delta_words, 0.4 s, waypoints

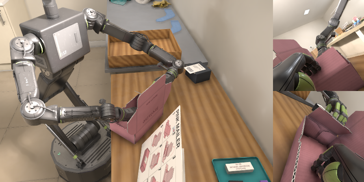R -34 843 798, 19 97 12, 80 -22 55, 0, tips 15 56 116, 25 49 125, 4 42 120, -13 51 122, -28 53 109. L 70 769 918, -41 76 -50, 48 65 59, 50, tips 15 -14 124, 21 -79 125, 4 -79 125, -12 -80 122, -28 -82 109. Base. Camera 1639, -2 62 78, 100 3 0

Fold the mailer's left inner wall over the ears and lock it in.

R left 4 down 12 away 2 tipleft 1t494487505i503506502m499508505r500501500l500501500 L away 1 tipaway 0 open 1t500500500i500499500m501499500r500501500l500500501 B500500500
